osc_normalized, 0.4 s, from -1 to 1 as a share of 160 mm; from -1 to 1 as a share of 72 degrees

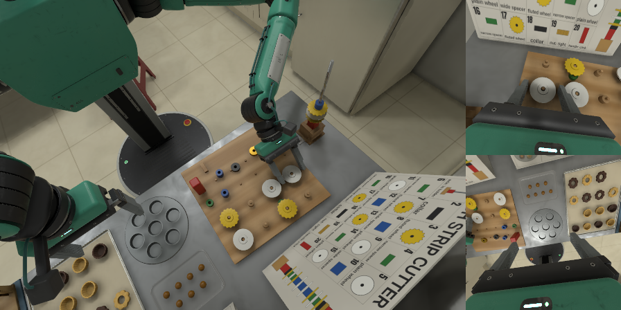R 603 -92 1046, 0 0 -100, 0 -100 0, 110. L 656 309 793, 74 -3 -67, -4 -100 0, 63. Camera 816 95 1457, -42 15 -90, 57 81 -13

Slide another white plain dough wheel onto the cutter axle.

[0.000, -0.001, 0.000, 0.000, 0.000, 0.000, -1.00, 0.010, -0.003, -0.002, 0.000, 0.000, 0.000, 0.58]
